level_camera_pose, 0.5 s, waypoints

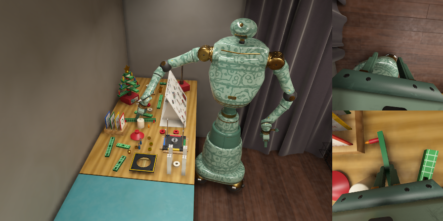R -234 1142 1561, -40 92 -1, -1 1 100, 13. L 843 1374 1522, 20 98 -1, -27 4 -96, 54. Base. Camera 1954, 0 56 83, 100 0 0
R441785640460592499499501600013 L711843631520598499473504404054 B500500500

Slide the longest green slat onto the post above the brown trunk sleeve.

R435785642460591499499501600000
